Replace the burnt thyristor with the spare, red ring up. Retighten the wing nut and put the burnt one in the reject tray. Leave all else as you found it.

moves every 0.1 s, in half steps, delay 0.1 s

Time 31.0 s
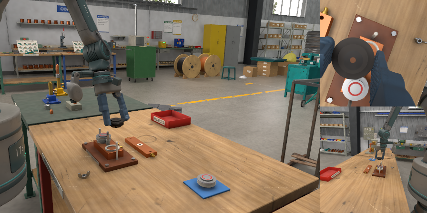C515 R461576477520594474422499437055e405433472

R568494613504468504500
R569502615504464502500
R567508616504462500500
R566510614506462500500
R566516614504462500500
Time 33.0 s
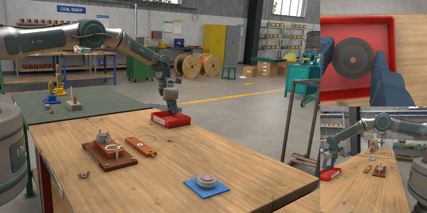C515 R521593579533594509527500404055e432500514

hold
hold
R498496496
hold
hold
R498494496
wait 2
R498510496
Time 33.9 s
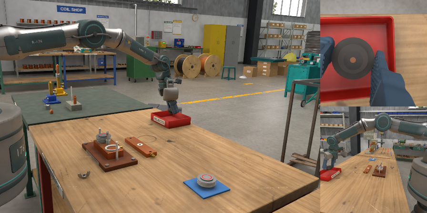C515 R522594579533594509526500404055e432500514

R498528496
R498540496
R498540498
R496532498
R496524498
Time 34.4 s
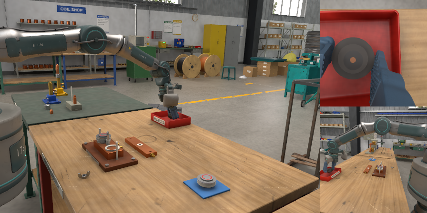C515 R522603578533594509526500404055e433508514

R498512498
R496508496
hold
hold
R496500496500500502514
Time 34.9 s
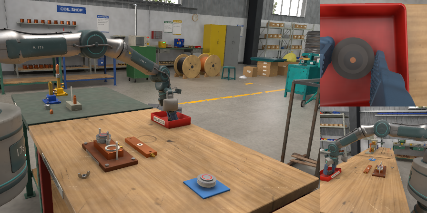C515 R522606579533594509526500404055e433509514

hold
R498498496
hold
hold
hold
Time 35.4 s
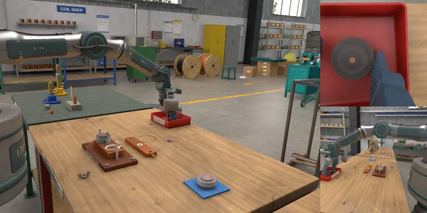C515 R522606579532594509526500404069e433510514

hold
hold
hold
R496496496
hold
R496494496
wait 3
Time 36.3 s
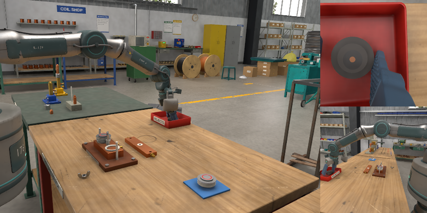C515 R522606578533594509526500404069e433510514

R498494494
R498486492
R498468492
R498452494
R498442496
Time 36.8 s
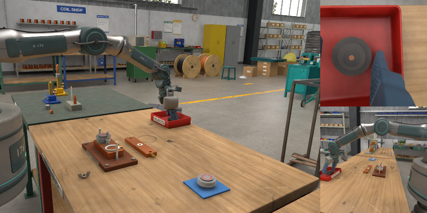C515 R522602578533594509526500404069e433507514

R498440490500502500503
R500452458502508502500
R503468422504516506500
R504482392504522510500
R503490378504524510500
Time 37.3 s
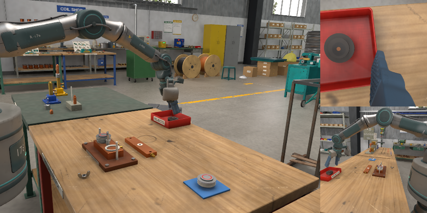C515 R522591567531595509519503402072e433492509

R505494372504524510500
R505496372504526510500
R505498372504528510500
R505500372504530512500
R505500372504530512500
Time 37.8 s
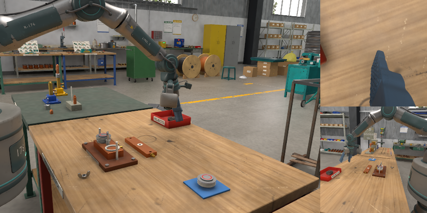C515 R524591533525597507494509401072e437477493

R505500372504530510500
R505502372502530510500
R505502372502532512500
R505502374502532512500
R505502374500532510500
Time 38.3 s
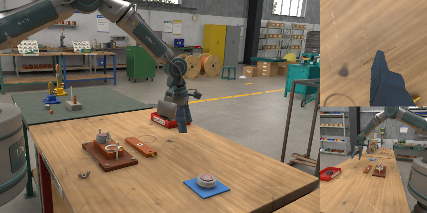C515 R526592500516598505465511407072e441471476

R505502374500532510500
R507504374500532510500
R507504374500530510500
R505504374498530508500
R505504374498530508500
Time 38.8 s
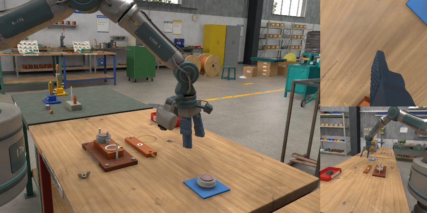C515 R528593466508600503439508421072e445472458

R505504376498528508500
R505504378498526508500
R506504384498524506500
R502502406496524506500
R500502436496522506500
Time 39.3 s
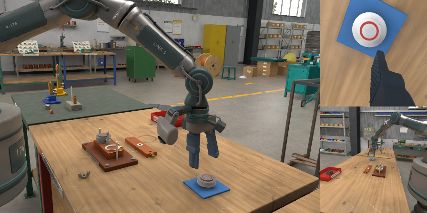C515 R530595433502600501421502439072e448478441

R501500470
R500498492498504500500
hold
hold
hold
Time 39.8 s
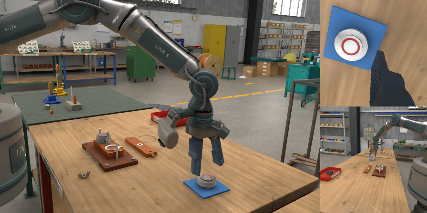C515 R531596427500600500416500445072e449481437

hold
hold
R498498506
hold
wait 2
R504516502
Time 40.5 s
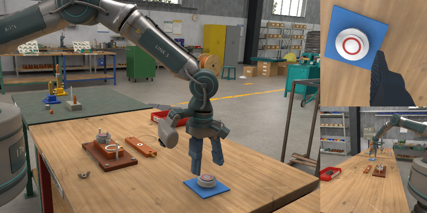C515 R531596428500600500416500445072e449482437

R508534502
R508546504
R504542504
R500528506
R502510506
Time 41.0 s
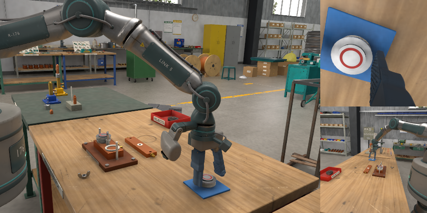C515 R533606428499600500416499445072e452489437

hold
R500498502
R500498502500500500468
hold
hold
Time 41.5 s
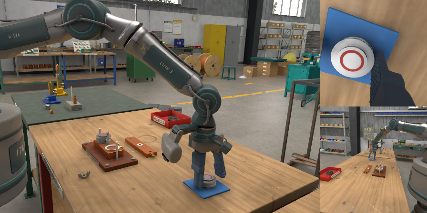C515 R533606428499600500416499445066e453491437

hold
hold
hold
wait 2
R496486502
R494476502
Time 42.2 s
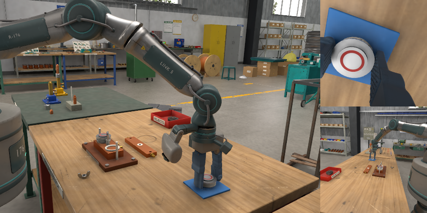C515 R533606429499600500416499445054e453491437

R480464509
R461460520
R433452537
R412452547
R400454554
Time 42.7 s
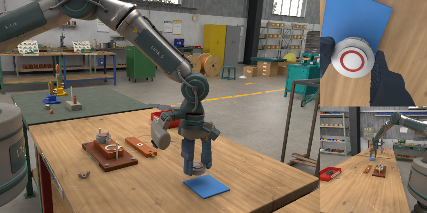C515 R521596435500600500416500445054e445472441

R396458554
R394462556
R394464556
R394466556
R392468556
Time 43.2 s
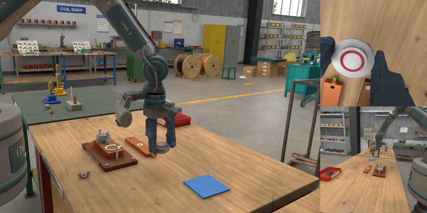C515 R497588448500600499416500445054e434454448

R392472556
R392474556
R392478556
R394484556502498500500
R406496550
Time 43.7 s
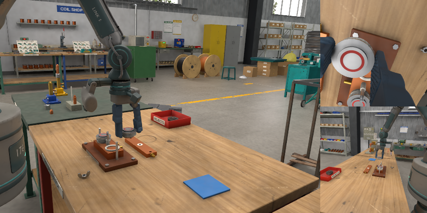C515 R468582463500600499416500445054e417439456

R425510539
R457530522
R484544507
R498546500
R500536500
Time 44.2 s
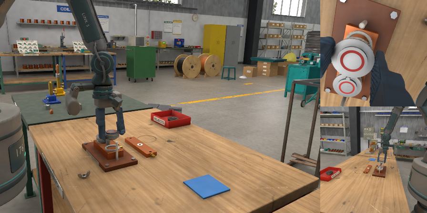C515 R456589470500600500417500445054e415438461

R498518500
hold
hold
hold
hold
hold
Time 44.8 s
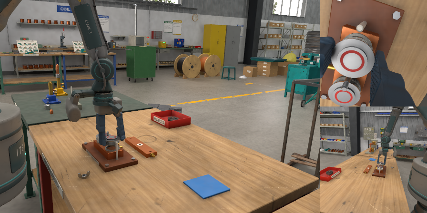C515 R456593470500600500417500445054e419441462

hold
R500496498
hold
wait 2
R498504500
R500512500
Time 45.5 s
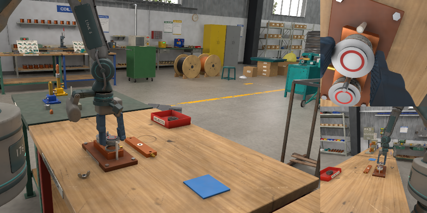C515 R456593470500600500417500445054e419441462

R500514500
R498512500
R498508498
R498506498
R498502500
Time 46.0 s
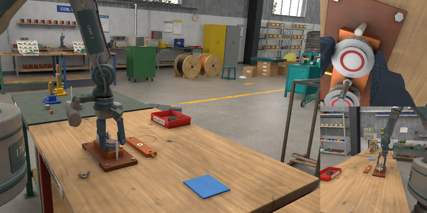C515 R456598470500600500417500445054e422444463

hold
hold
R498500500500500500515
R498498500
hold
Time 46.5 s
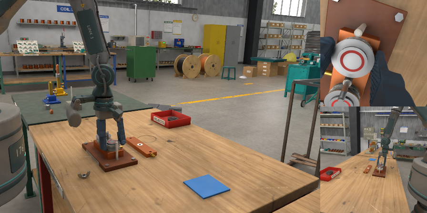C515 R456598470500600500417500445060e422444463

hold
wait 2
R496494498
R494488496
R494472496
R496454498
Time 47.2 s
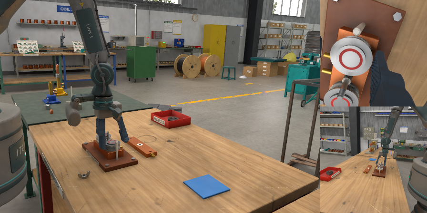C515 R456595469500600500417500445069e420442462

R498444500
R500440502500500502491
R513444518
R529452537
R548478560
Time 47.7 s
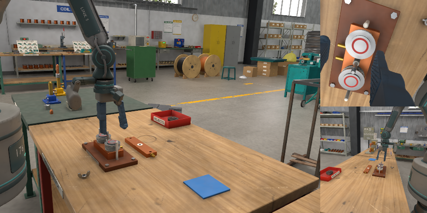C515 R457582472500600500417500445060e411435461

R561506576500502500500
R563534580
R559550576
R551564564
R540570550
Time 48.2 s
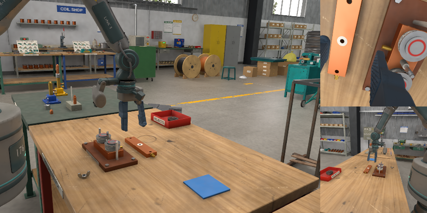C515 R473588491499600499416499445060e420444471

R523564529
R510548512
R502526502
hold
hold
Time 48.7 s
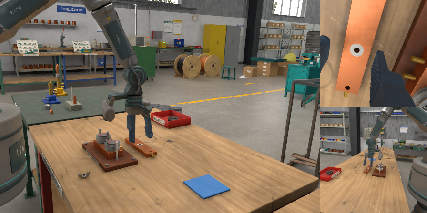C515 R478601497499600500416499445060e430456478

hold
hold
R500512498
R500526500
R502534502
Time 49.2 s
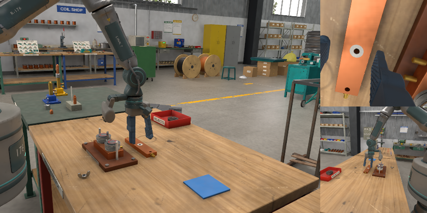C515 R478604497499600500416500445060e431458478

R502530502500500498500
R502520502
R502508502
hold
hold
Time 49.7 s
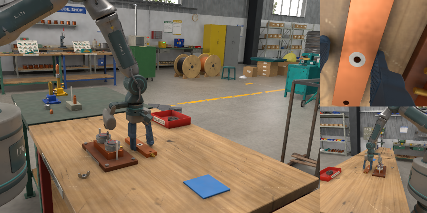C515 R479609498500600500416500445060e434462480

R500496500500500500468
hold
hold
hold
hold
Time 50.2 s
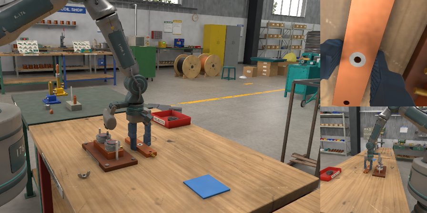C515 R479609498500600500416500445044e434462480

hold
R500488498
R498476498
R496454498
R490432494
R475404483
R459394470
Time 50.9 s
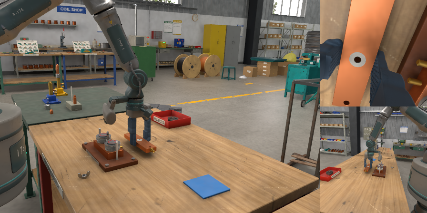C515 R478600497499600500416499445044e427453477

R438402456
R422422447
R412446441
R414468441
R432496453
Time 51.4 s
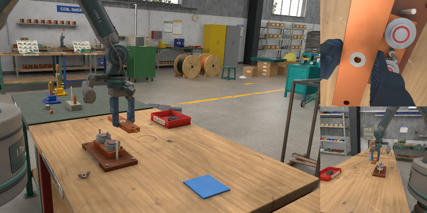C515 R462581486500600500416500445044e412437469

R457512472
R479512487
hold
hold
hold
